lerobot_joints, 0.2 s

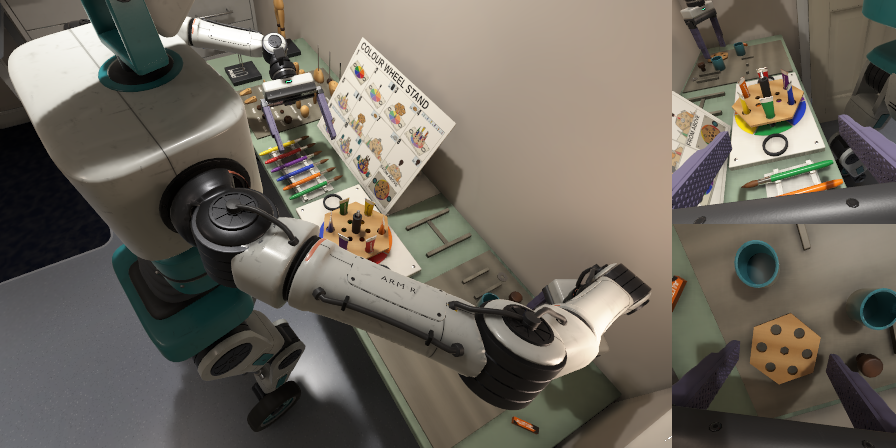R joints 84 66 -110 59 -79 67 -150, 466 -577 46, 0 0 -100, 63 78 0, 104. L joints 59 57 -77 97 136 -64 91, 384 97 165, -25 -85 -47, -96 29 0, 128. Torso joints 375. Base. Camera -13 -482 787, 38 44 -82, 77 -63 2
{"right_j1.pos": 84.1, "right_j2.pos": 65.6, "right_j3.pos": -110.0, "right_j4.pos": 58.9, "right_j5.pos": -78.5, "right_j6.pos": 67.1, "right_j7.pos": -149.8, "right_grip.pos": 81, "left_j1.pos": 59.5, "left_j2.pos": 56.9, "left_j3.pos": -77.1, "left_j4.pos": 97.3, "left_j5.pos": 136.0, "left_j6.pos": -64.1, "left_j7.pos": 91.1, "left_grip.pos": 100, "t1.pos": 374.6, "forward.pos": 0.0, "left.pos": 0.0, "turn_left.pos": 0.0}

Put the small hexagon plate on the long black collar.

{"right_j1.pos": 81.5, "right_j2.pos": 64.2, "right_j3.pos": -109.8, "right_j4.pos": 57.0, "right_j5.pos": -77.6, "right_j6.pos": 65.1, "right_j7.pos": -150.2, "right_grip.pos": 81, "left_j1.pos": 59.5, "left_j2.pos": 56.9, "left_j3.pos": -77.1, "left_j4.pos": 97.3, "left_j5.pos": 136.0, "left_j6.pos": -64.1, "left_j7.pos": 91.1, "left_grip.pos": 100, "t1.pos": 374.6, "forward.pos": 0.0, "left.pos": 0.0, "turn_left.pos": 0.0}
